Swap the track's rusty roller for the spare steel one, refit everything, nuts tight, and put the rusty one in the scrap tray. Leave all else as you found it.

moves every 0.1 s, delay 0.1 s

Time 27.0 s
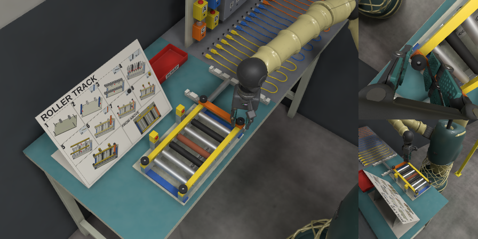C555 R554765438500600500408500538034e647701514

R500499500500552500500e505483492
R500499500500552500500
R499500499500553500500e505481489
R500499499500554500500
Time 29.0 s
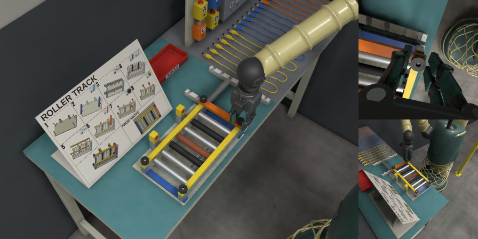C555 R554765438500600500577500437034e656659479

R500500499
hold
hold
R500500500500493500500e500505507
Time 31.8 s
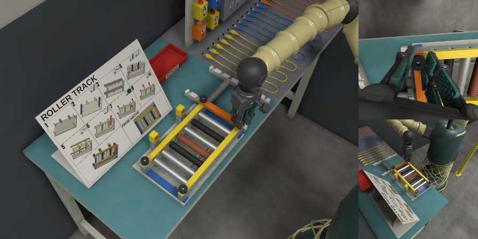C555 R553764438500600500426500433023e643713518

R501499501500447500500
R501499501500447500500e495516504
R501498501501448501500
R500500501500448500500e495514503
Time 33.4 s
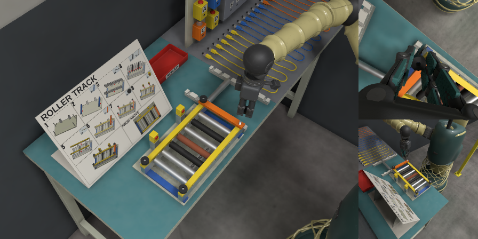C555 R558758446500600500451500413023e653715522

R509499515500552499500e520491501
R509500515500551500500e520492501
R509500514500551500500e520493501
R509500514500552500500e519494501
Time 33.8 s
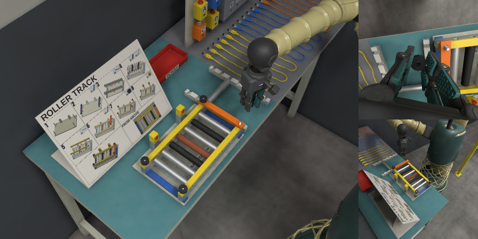C555 R562758453500600500404500472023e662712522

R509501514500552500500e519494500
R509505515500551500500e519495500
R509511515500551500500e517499501
R508519513500548500500e515503503
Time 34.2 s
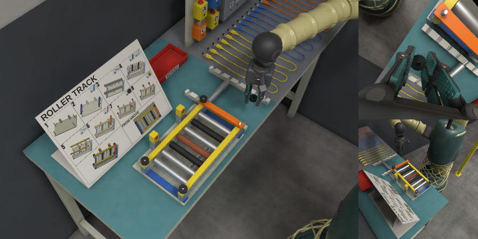C555 R566760460500600500412500548023e670711523

R505530509500533500500
R502538505500518500500
R501542501
R501539500500502500500e498516506
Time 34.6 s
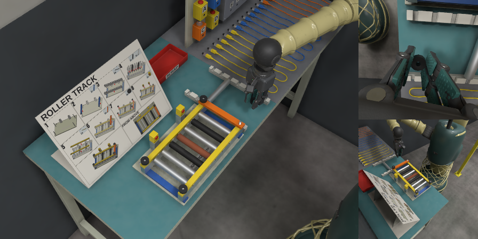C555 R568774463500600500441500580023e672714525

R500529500
R500518500
R500508499
hold
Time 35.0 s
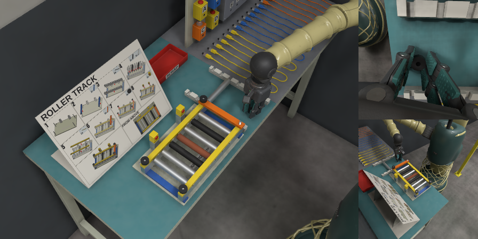C555 R568785464500600500441500581023e671718526

hold
R500502499500500500518
hold
hold
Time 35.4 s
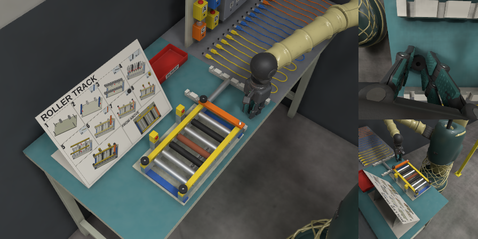C555 R568785463500600500441500581032e671718526

hold
R500490499
R500473499
R500459499e503487495
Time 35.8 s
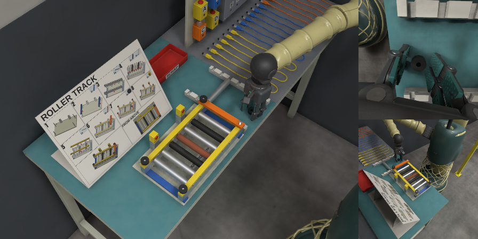C555 R568783463500600500441500581042e672716525

R499452499500502500500e502485494
R493456500500514499500e497480492
R484463500500532499500e489475488
R476474499500545500500e484474486
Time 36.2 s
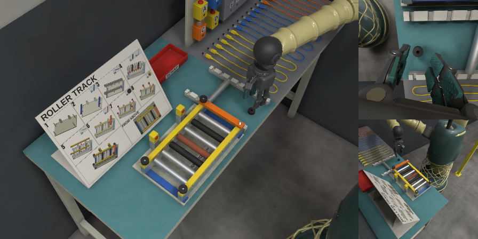C555 R566764463500600500454500589042e671708521

R474486499500551500500e481476486
R474495499500553500500e481477486
R473499499500554500500e481478485
R473499499500554500500e481478484
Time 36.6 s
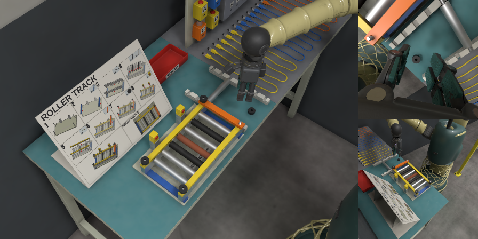C555 R555758463500600500530500596042e662697515

R473499499500553501500e481479483
R473500499500553501500e481479482
R474500499500554501500e481479480
R474500499500554500500e480478479
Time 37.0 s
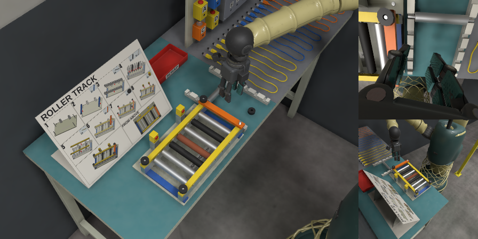C555 R543758463500600500590500544042e653688507

R474499499500553500500e480478477
R473499499500553501500e479478476
R473500499500554501500e479479474
R475501500500551501500e479481474
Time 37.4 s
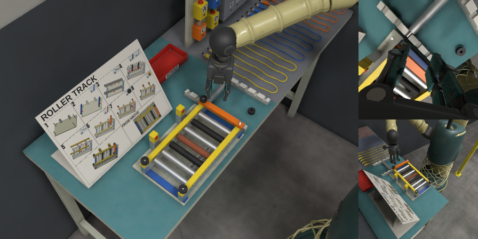C555 R532758463501600500594499465042e644678496

R477504499500546500500e480485476
R484504499500533500500e485489482
R493502500501515501500e494495492
R499499500501504501500
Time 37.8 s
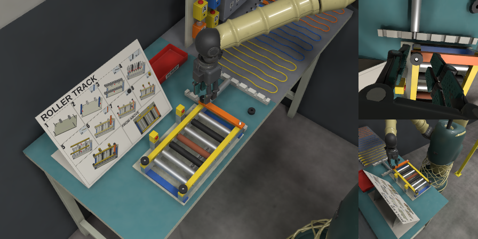C555 R523760462501600500559499419042e637674488

hold
hold
R499510499500499500494
R499518499
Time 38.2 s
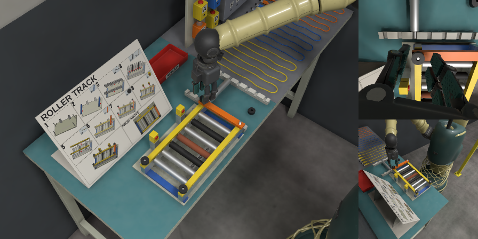C555 R523760462500600500558500418041e637674488

R499516499
R500508499
R501503499
hold
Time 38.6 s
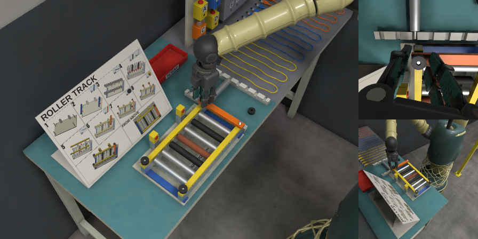C555 R523766462500600500558500419036e636675489

hold
R500500500500500500478
hold
hold
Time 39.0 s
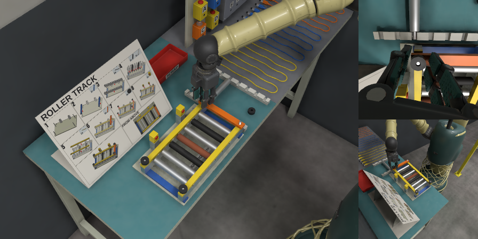C555 R523766462500600500558500419032e636675489

hold
R500499499500497500500e501504504
R500499499500477500500e501512512
R500499500500456500500e501519519
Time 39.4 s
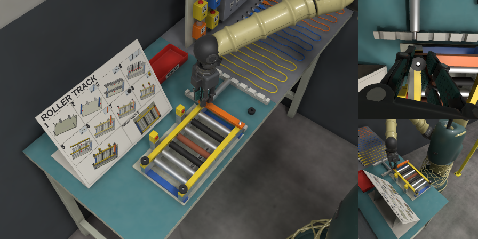C555 R523766462500600500563500422023e636677491

R500499500500446500500e501523522
R500499500500445500500
R500499500500445500500e500523518
R500499500500445500500
